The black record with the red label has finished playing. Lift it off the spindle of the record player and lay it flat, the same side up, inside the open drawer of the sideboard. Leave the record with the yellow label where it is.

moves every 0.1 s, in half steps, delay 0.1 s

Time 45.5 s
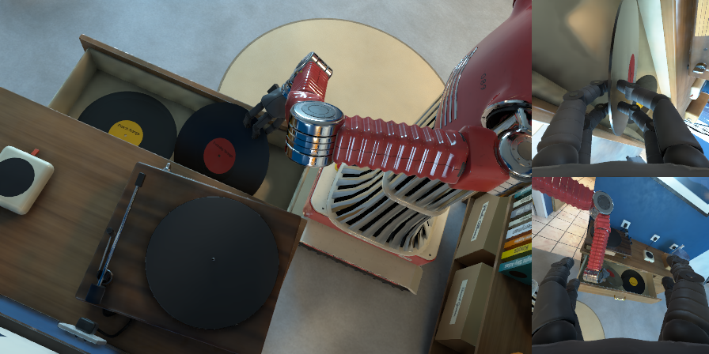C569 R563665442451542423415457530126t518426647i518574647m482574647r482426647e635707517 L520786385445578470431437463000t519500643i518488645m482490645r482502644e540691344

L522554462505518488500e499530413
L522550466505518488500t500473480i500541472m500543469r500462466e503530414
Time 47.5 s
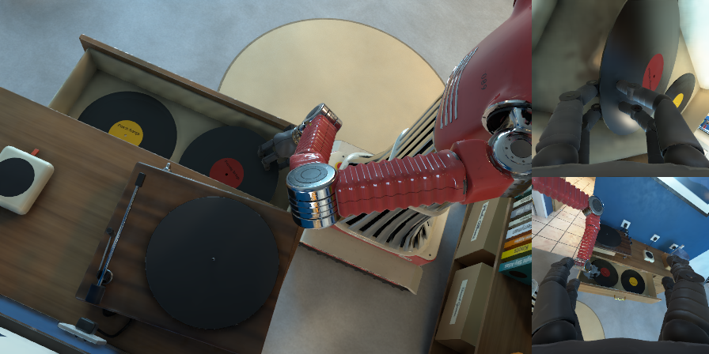C569 R563665442451542423415457530126t518426647i518574647m482574647r482426647e635707517 L531805372451586489416449482005t519502643i518481647m482482648r482506643e542706319

Lt500521503i500488499m500491499r500517503
Lt500516502i500489500m500489499r500515502
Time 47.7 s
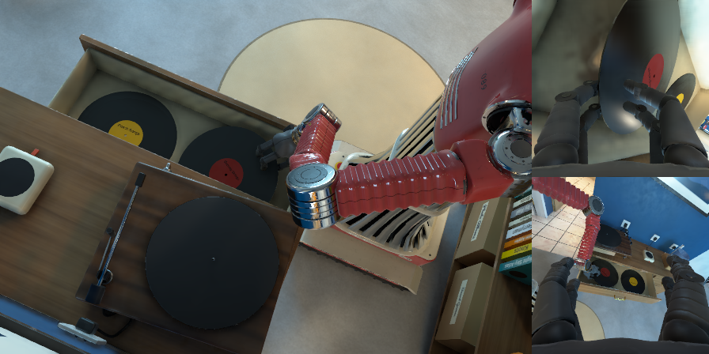C569 R563665442451542423415457530126t518426647i518574647m482574647r482426647e635707517 L531805372451586489416450482024t518516645i518476647m482478647r482515645e542705319

Lt500511501i500490500m500487499r500512501
Li500495500m500489498
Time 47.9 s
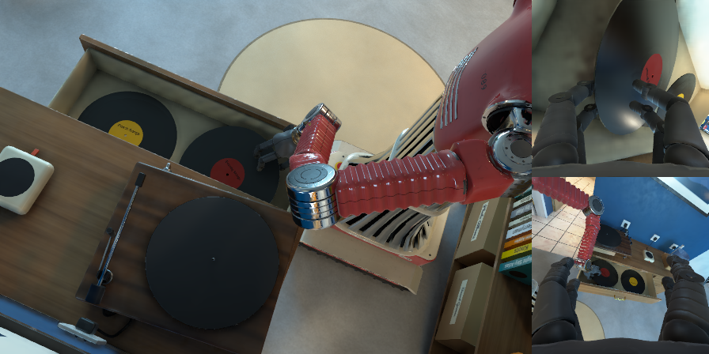C569 R563665442451542423415457530126t518426647i518574647m482574647r482426647e635707517 L531805372451586489415450482041t518526646i518469647m482471647r482524647e542705319

Lr500505500
Li500499500m500499500
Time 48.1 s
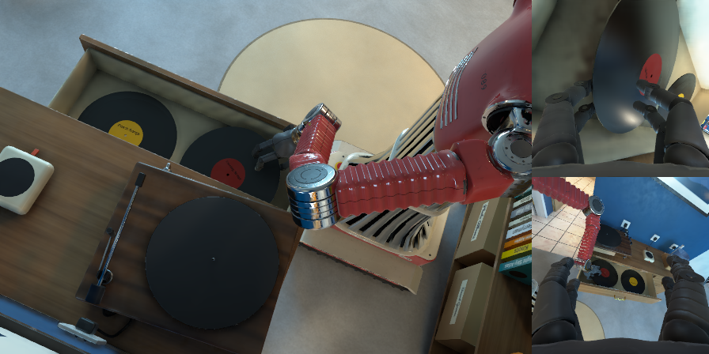C569 R563665442451542423415457530126t518426647i518574647m482574647r482426647e635707517 L531805372451586489415450482048t519530647i518466647m482464646r482529647e542705319

L498506502t500501500m500504501
L498510502m500506501
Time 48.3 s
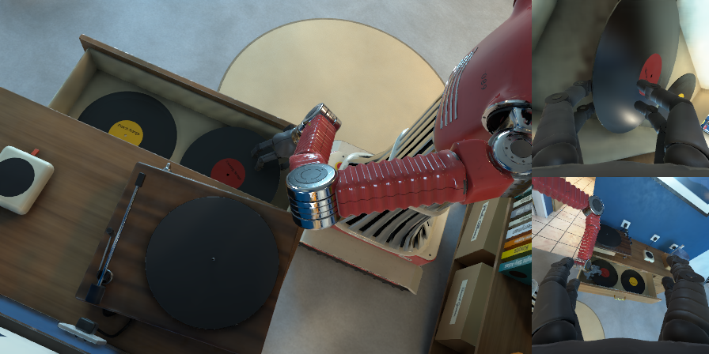C569 R563665442451542423415457530126t518426647i518574647m482574647r482426647e635707517 L531805372451586489415450482049t518530647i518465647m482463645r482530647e542705319

L496514502m500505501
L494518501500500498500
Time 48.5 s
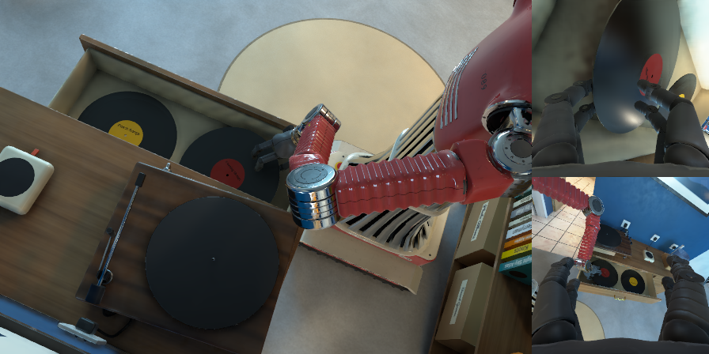C569 R563665442451542423415457530126t518426647i518574647m482574647r482426647e635707517 L531806372451587489415450482050t518531647i518465647m482467646r482531647e542706319

L492524501502500496500m500503500
L490528501502500496500
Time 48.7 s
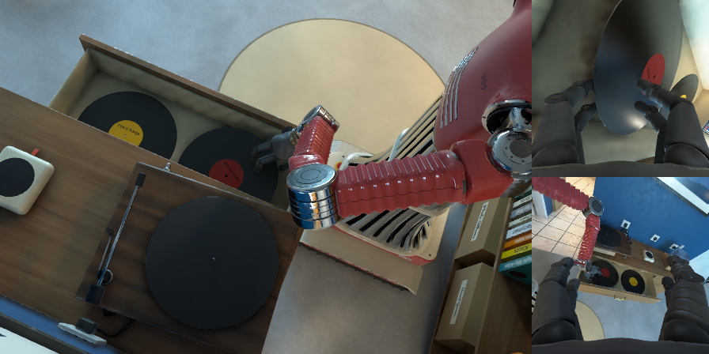C569 R563665442451542423415457530126t518426647i518574647m482574647r482426647e635707517 L531808372452587489415451482050t519531647i518465647m482468647r482531647e542707319

L490530501501500494500i500501500m500502500
L490530501501500494500
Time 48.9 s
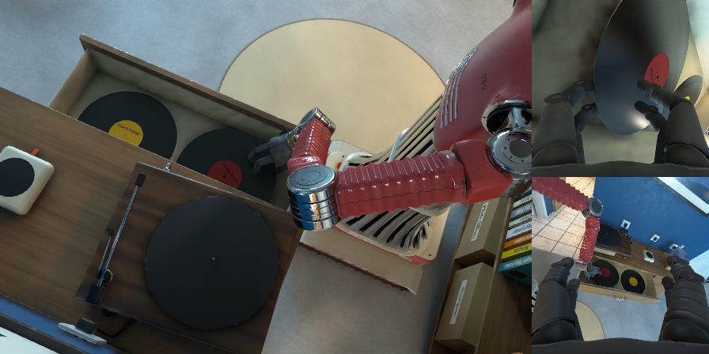C569 R563665442451542423415457530126t518426647i518574647m482574647r482426647e635707517 L530810372453588490414452481050t519531647i518465647m482469647r482531647e543708319

L490528501501500494500i500502500
L494528499501500494500i500503500
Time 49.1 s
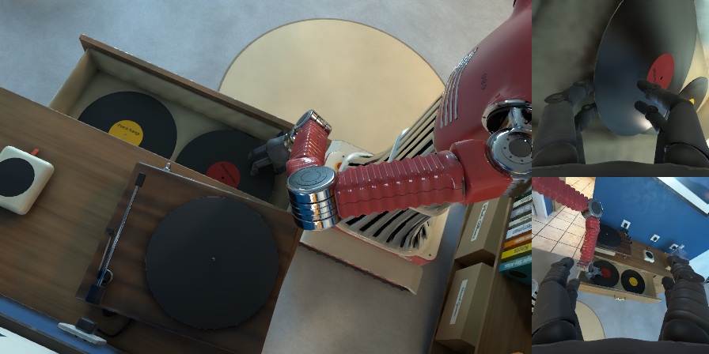C569 R563665442451542423415457530126t518426647i518574647m482574647r482426647e635707517 L529813372455589490413454481050t519531647i518465647m482469647r482531647e543709319

L496524502501500494500i500503500
L500520502501500494500
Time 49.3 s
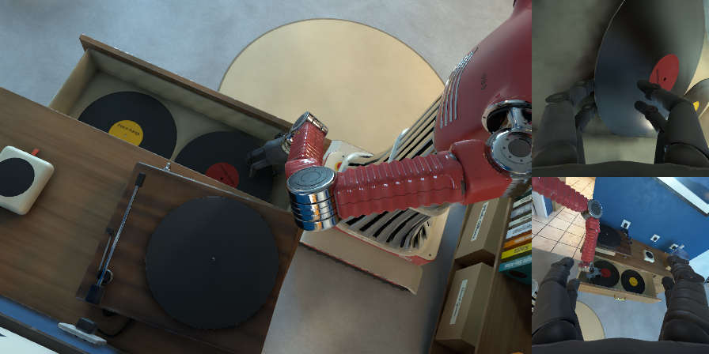C569 R563665442451542423415457530126t518426647i518574647m482574647r482426647e635707517 L528816371457590490412456481048t518531647i518467647m482469647r482531647e543710319

L504512504503500494500i500502500
L512506505503500494500
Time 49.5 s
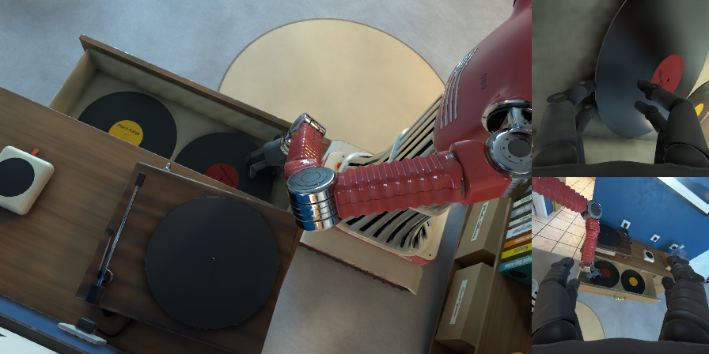C569 R563665442451542423415457530126t518426647i518574647m482574647r482426647e635707517 L529818371459591490411458481047t519531647i518468647m482470647r482531647e544711319

L516504506501500494500
L518504506501500492500
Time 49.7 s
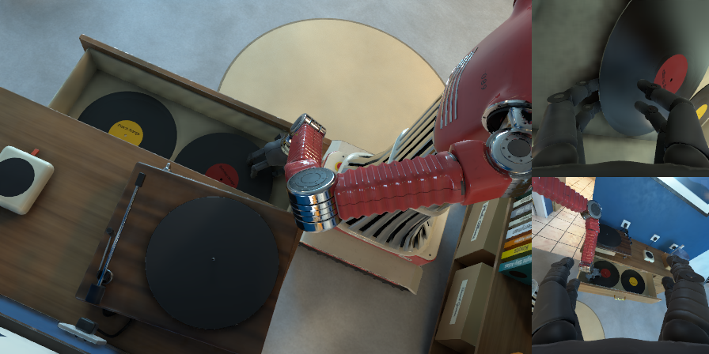C569 R563665442451542423415457530126t518426647i518574647m482574647r482426647e635707517 L530818372461592491411460480046t518531647i518469647m482470647r482531647e544711319

L516504506501500490500
L514504505501500490500m500499500
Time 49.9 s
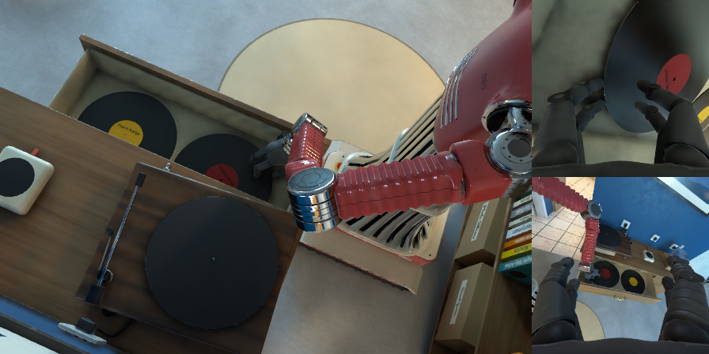C569 R563665442451542423415457530126t518426647i518574647m482574647r482426647e635707517 L532818372464593492409463480046t519531647i518469647m482470647r482531647e544711319

L512506505503500490500
L512506505503500490500
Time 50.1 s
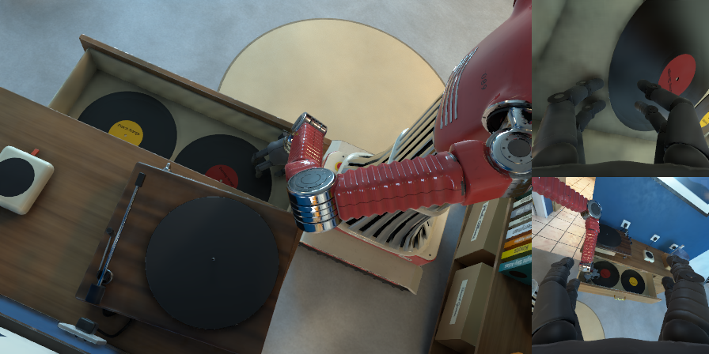C569 R563665442451542423415457530126t518426647i518574647m482574647r482426647e635707517 L534818373467594492408466480046t519531647i518469647m482469647r482531647e544711318

L506504505501500492500
hold
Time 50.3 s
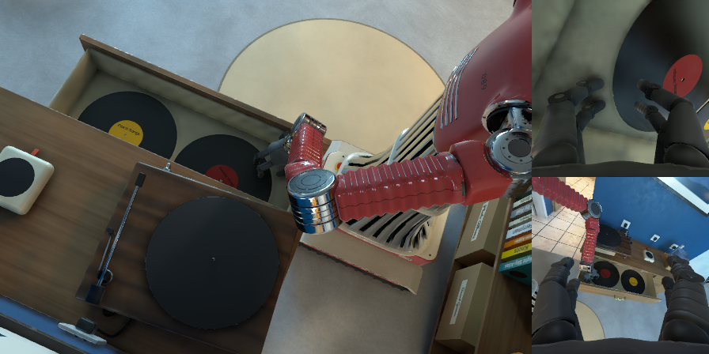C569 R563665442451542423415457530126t518426647i518574647m482574647r482426647e635707517 L535819373470595493407470480046t519531647i518469647m482469647r482531647e544711318

L498502502
hold
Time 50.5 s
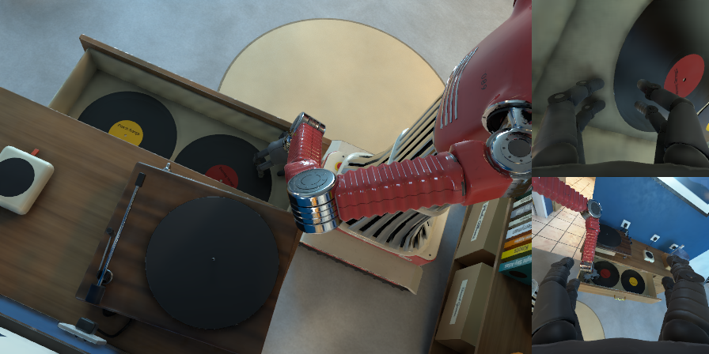C569 R563665442451542423415457530126t518426647i518574647m482574647r482426647e635707517 L535819373471596493407470480046t518531647i518469647m482469647r482531647e544710318

Lt500502500i500498500m500498500r500502500
L498490502t500505500i500495500m500495500r500505500
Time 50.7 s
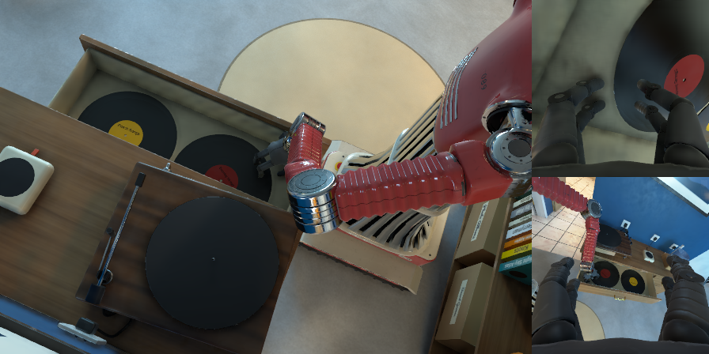C569 R563665442451542423415457530126t518426647i518574647m482574647r482426647e635707517 L535818373471596493407470480046t518531647i518469647m482469647r482531647e544710318

L496474502t500508500i500491500m500492500r500509500
L494452501t500510500i500489500m500490500r500511500e494460465
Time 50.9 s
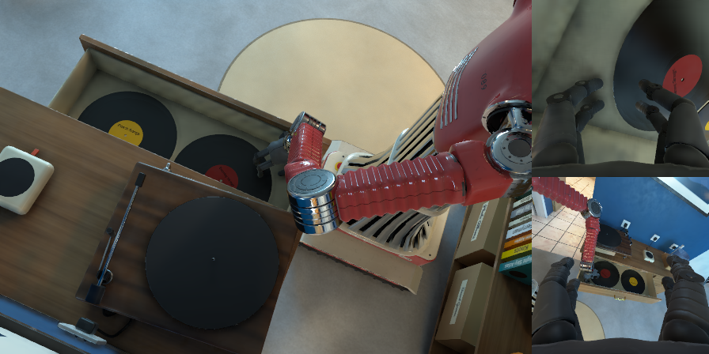C569 R563665442451542423415457530126t518426647i518574647m482574647r482426647e635707517 L535817373471595493407470480052t519534647i518466647m482466647r482533647e544710317

L492436501500502502500t500511500i500488500m500488500r500512500e492448463
L490420501497500506500t500511500i500488500m500488500r500512500
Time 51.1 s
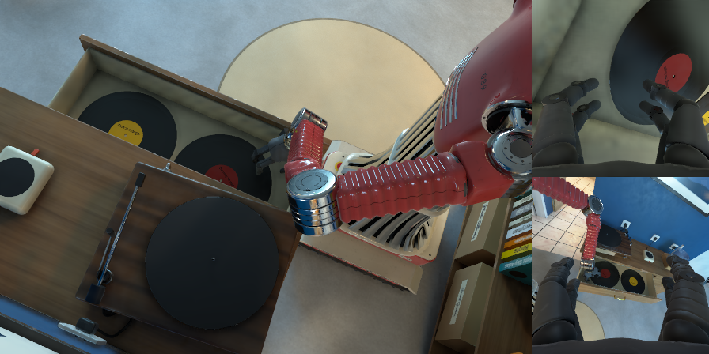C569 R563665442451542423415457530126t518426647i518574647m482574647r482426647e635707517 L535811373471595494407470480065t519541647i518460647m482460647r482540647e543706316

L488406503497500510500t500511500i500489500m500488500r500512500
L489402505497500514500t500511500i500489500m500488500r500511500
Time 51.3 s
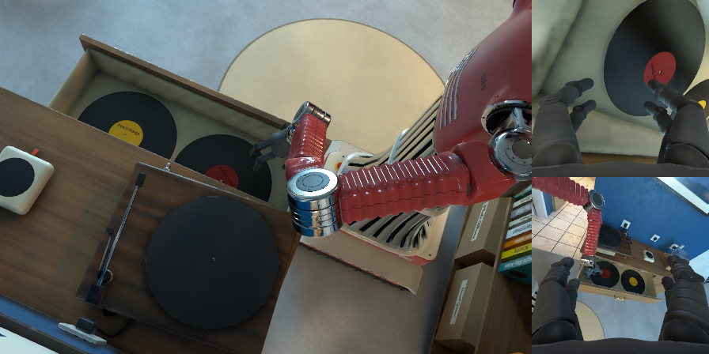C569 R563665442451542423415457530126t518426647i518574647m482574647r482426647e635707517 L534801373468595493408467480079t519548647i518452647m482453647r482548647e541701314

L489396507496500518500t500511500i500489500m500488500r500511500
L493398509494500519500t500511500i500488500m500489500r500511500
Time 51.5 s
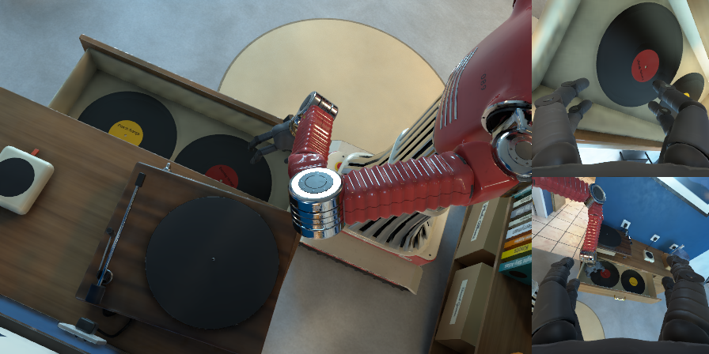C569 R563665442451542423415457530126t518426647i518574647m482574647r482426647e635707517 L533792373464593493409463480090t519553647i518448647m482447647r482553647e541695312

L497398512494500521500t500511500i500488500m500489500r500511500e500442484
L505400513494500523500t500510500i500489499m500489499r500511499e500444496
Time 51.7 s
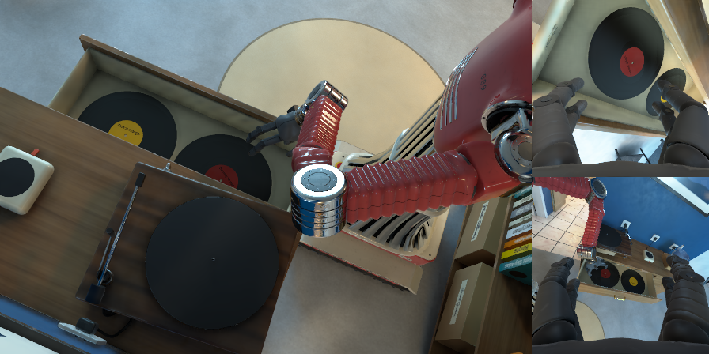C569 R563665442451542423415457530126t518426647i518574647m482574647r482426647e635707517 L532778373456589491413455481108t519562647i518438647m482438647r482561647e540690312

L511406513494500523500t500508500i500490499m500489499r500511499
L515416512494500523500t500507500i500493500
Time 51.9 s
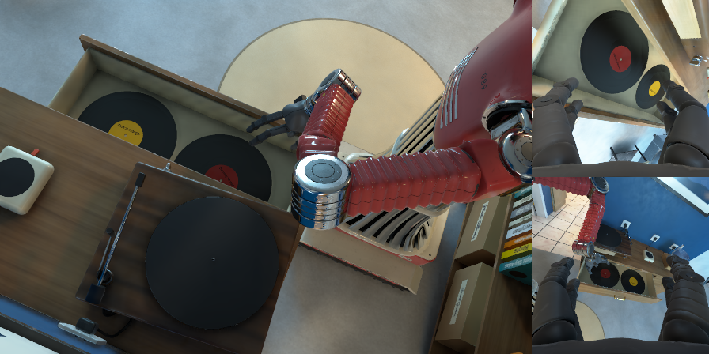C569 R563665442451542423415457530126t518426647i518574647m482574647r482426647e635706517 L532767374448585489417447482122t519569647i518431647m482431647r482568647e540684314

L517428512494498521500t500504500
L515448512494498516500
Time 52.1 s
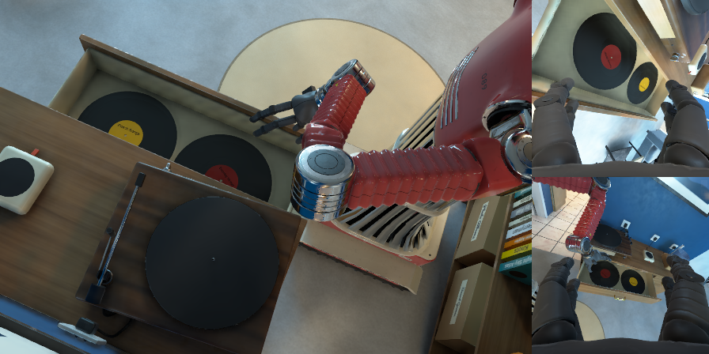C569 R563665442451542423415457530126t518426647i518574647m482574647r482426647e635706517 L534758375441580488422440483126t519573647i518426646m482426646r482574646e539679316

L511466509497500512500
L506484505
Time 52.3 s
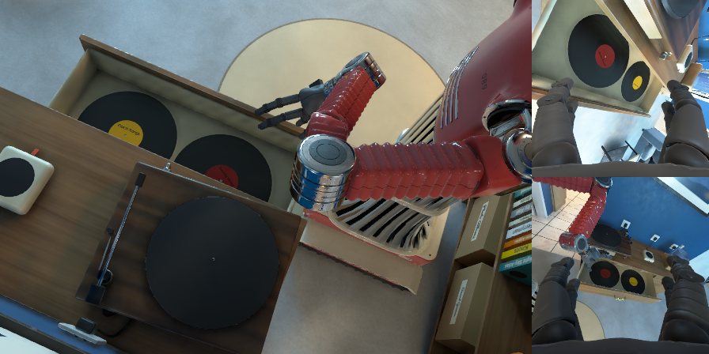C569 R563665442451542423415457530126t518426647i518574647m482574647r482426647e635707517 L536752376437576486425435484126t519574647i518426647m482425646r482574646e539677320

hold
hold
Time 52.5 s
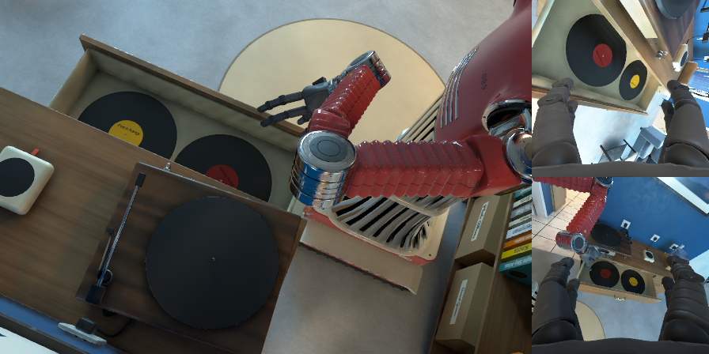C569 R563665442451542423415457530126t518426647i518574647m482574647r482426647e635706517 L537751376435575486427434484126t519574647i518426647m482425646r482574646e539676321

hold
L498504504
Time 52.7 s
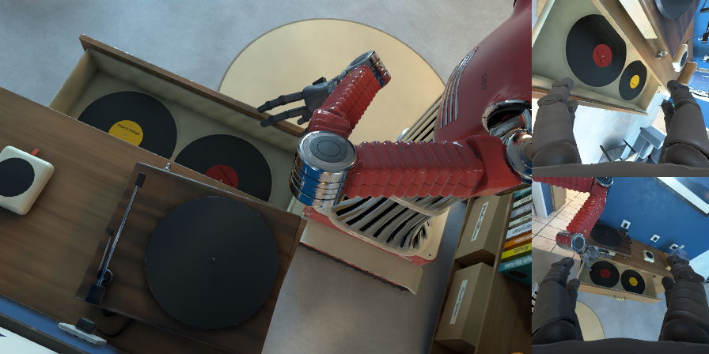C569 R563665442451542423415457530126t518426647i518574647m482574647r482426647e635706517 L536751376435575486427434484126t519574647i518426647m482425646r482574646e539676321

hold
hold
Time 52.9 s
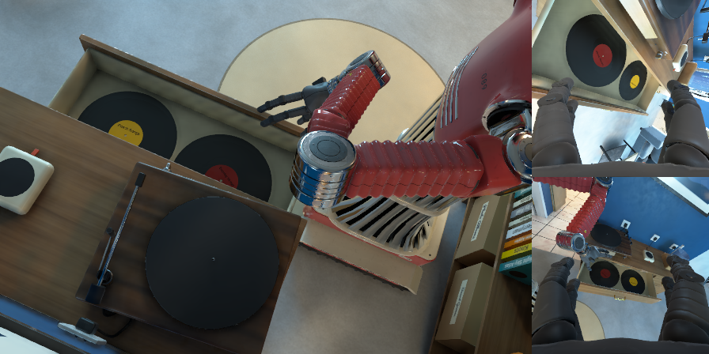C569 R563665442451542423415457530126t518426647i518574647m482574647r482426647e635706517 L536751376436575486427434484126t519574647i518426647m482425646r482574646e539676321

hold
hold
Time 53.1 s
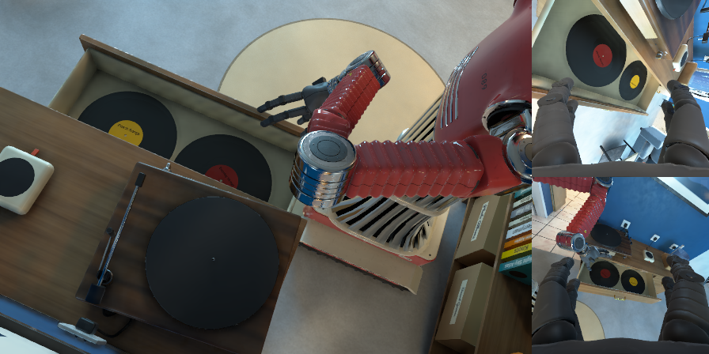C569 R563665442451542423415457530126t518426647i518574647m482574647r482426647e635706517 L536751376436575486426434484126t519574647i518426647m482425646r482574646e539676321

hold
hold
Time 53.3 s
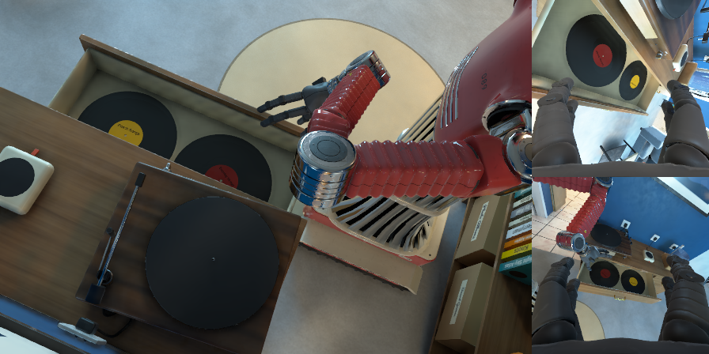C569 R563665442451542423415457530126t518426647i518574647m482574647r482426647e635706517 L536751376436575486426434484126t519574647i518426647m482425646r482574646e539676321

hold
hold
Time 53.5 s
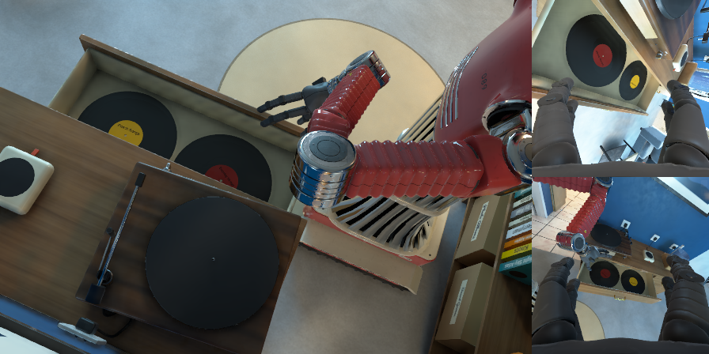C569 R563665442451542423415457530126t518426647i518574647m482574647r482426647e635706517 L536751376436575486426434484126t519574647i518426647m482425646r482574646e539676321

hold
hold
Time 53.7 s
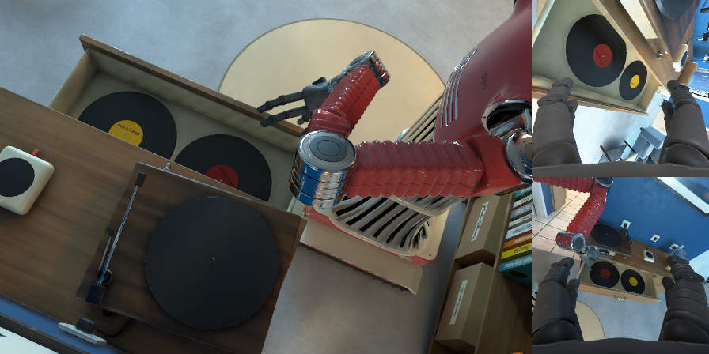C569 R563665442451542423415457530126t518426647i518574647m482574647r482426647e635706517 L536751376436575486426434484126t519574647i518426647m482425646r482574646e539676321

hold
hold
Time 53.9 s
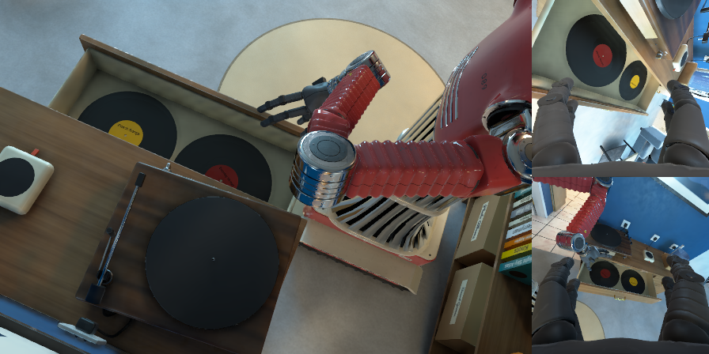C569 R563665442451542423415457530126t518426647i518574647m482574647r482426647e635706517 L536751376436575486426434484126t519574647i518426647m482425646r482574646e539676321

done
